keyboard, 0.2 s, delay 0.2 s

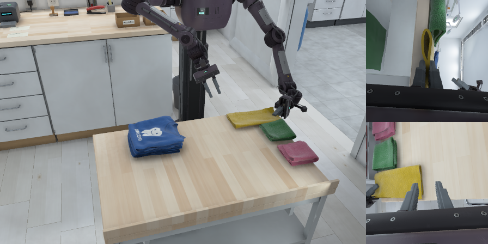R 156 763 1349, 43 80 -43, -90 34 -26, 31. L 468 910 1398, -65 6 -76, -8 -100 -2, 5. Base. Camera 1713, 1 56 83, 100 -2 0

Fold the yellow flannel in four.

L> r1 x5
